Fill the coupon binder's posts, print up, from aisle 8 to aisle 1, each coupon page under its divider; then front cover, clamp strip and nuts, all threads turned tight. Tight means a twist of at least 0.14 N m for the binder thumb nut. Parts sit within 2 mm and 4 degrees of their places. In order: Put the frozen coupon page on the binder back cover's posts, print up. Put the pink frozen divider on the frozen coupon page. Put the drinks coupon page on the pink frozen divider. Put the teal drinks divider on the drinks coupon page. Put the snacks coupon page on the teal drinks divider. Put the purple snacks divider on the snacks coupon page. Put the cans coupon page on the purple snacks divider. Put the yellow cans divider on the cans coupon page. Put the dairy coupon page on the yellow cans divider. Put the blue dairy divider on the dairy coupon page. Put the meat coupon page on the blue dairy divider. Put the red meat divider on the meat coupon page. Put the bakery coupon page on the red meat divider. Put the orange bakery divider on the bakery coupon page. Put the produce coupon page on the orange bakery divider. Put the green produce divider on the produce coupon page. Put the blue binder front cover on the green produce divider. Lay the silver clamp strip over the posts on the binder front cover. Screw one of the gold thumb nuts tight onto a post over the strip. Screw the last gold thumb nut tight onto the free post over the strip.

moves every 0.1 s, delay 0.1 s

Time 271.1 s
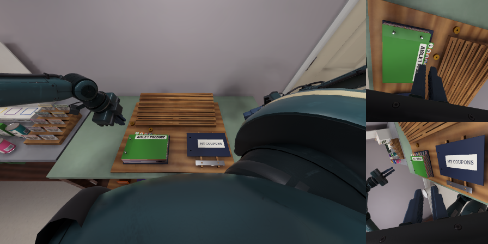C548 R564594342413550499550587500015e607504300 L436598339509596526500474596007e404512263 E465549

R499520499500500505540 L499518501
R499535499500500508540 L500531502
R499545499500500510533 L500540502e498531507
R498551498500500511500 L500541501e499532507
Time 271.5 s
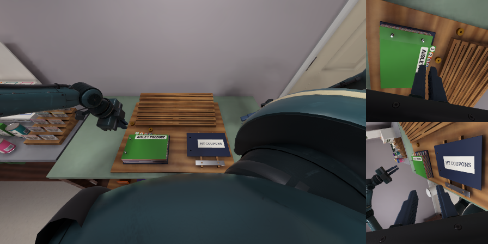C548 R564607341408540499540592500043e609518307 L436610339509596526500474597007e404520265 E465549

R498552498500500511500 L499534502500500500500e500528505
R498548498500500511500 L499522501e500522504
R497544499500500510500 L500514500e498515500
R496534499501501508500
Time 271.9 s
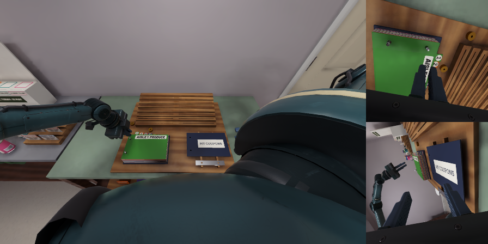C548 R563627340403524498524597500058e604543316 L435621340509596526500474597007e404530266 E465549

R496526499500501507500
R497517500500500505500
R497511500500500503500
R499505500
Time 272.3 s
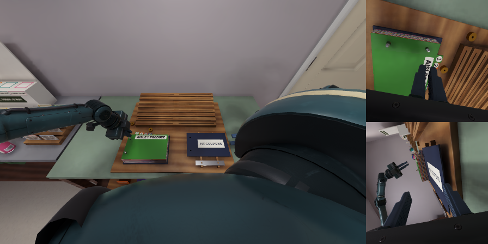C548 R561636340401516499516599500058e600556318 L436621340509596526500474596007e403530266 E465549

hold
hold
hold
R499500501
R498501500
